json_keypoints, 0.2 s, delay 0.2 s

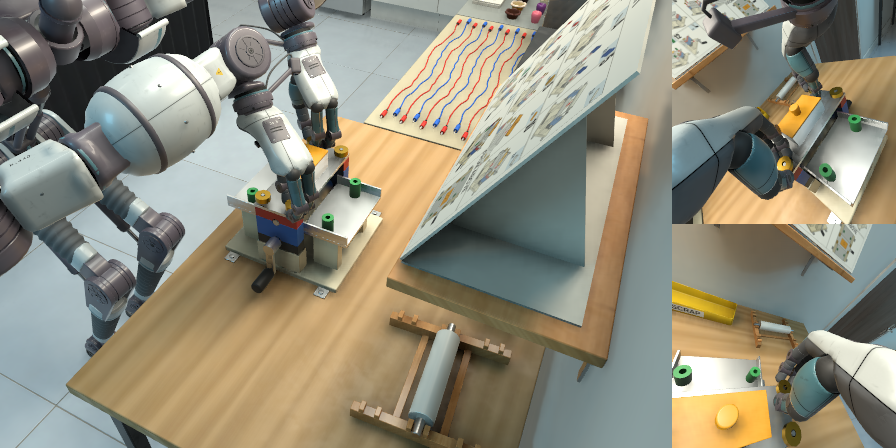R 729 -96 975, 1 1 -100, 85 -53 0, 17, tips 22 40 153, 34 77 154, 9 78 154. L 668 94 975, -1 1 -100, -88 47 1, 18, tips 21 -39 152, 34 -78 154, 9 -77 153. Base. Camera 1121 -715 1607, -32 65 -68, 89 45 1
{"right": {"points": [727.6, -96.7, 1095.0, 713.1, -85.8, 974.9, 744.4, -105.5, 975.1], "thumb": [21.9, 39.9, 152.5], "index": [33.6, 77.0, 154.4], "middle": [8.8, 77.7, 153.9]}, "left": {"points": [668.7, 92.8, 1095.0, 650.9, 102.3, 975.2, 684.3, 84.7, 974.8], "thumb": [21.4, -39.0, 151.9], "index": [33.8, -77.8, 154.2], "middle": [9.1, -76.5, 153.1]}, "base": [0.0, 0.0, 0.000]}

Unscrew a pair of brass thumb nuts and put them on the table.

{"right": {"points": [727.7, -96.6, 1096.4, 718.9, -93.8, 976.3, 738.6, -99.2, 976.5], "thumb": [25.4, 74.2, 138.4], "index": [30.7, 58.1, 146.9], "middle": [7.9, 61.9, 146.4]}, "left": {"points": [668.3, 93.4, 1095.6, 657.5, 95.8, 975.6, 676.9, 90.9, 975.5], "thumb": [26.0, -73.3, 138.1], "index": [30.3, -57.5, 147.1], "middle": [8.1, -61.3, 146.6]}, "base": [0.1, -0.1, 0.000]}
